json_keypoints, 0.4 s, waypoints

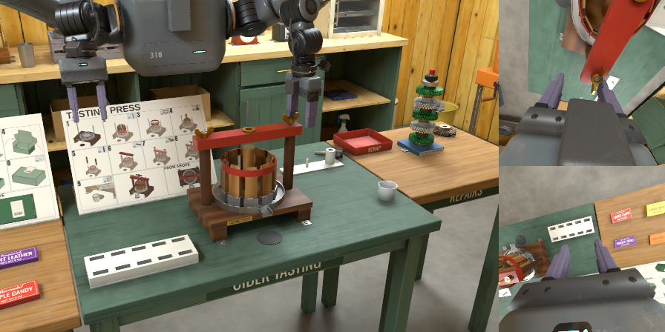R 507 -300 1150, 34 -1 -94, 0 -100 1, 47. L 436 248 1054, 0 0 -100, -97 -23 0, 66. Base. Camera 1601 -339 1518, -85 32 -42, 35 94 1
{"right": {"points": [465.5, -298.9, 1262.2, 506.8, -266.0, 1149.3, 506.8, -333.1, 1149.7]}, "left": {"points": [436.6, 247.7, 1174.3, 394.5, 238.4, 1054.3, 478.1, 257.7, 1054.2]}, "base": [0.0, 0.0, 0.000]}

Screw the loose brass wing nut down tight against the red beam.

{"right": {"points": [466.2, -299.4, 1262.4, 507.0, -265.8, 1149.6, 507.0, -332.9, 1149.6]}, "left": {"points": [472.2, 237.7, 1174.5, 429.5, 229.4, 1054.8, 513.0, 248.7, 1054.3]}, "base": [-0.3, -0.4, 0.000]}
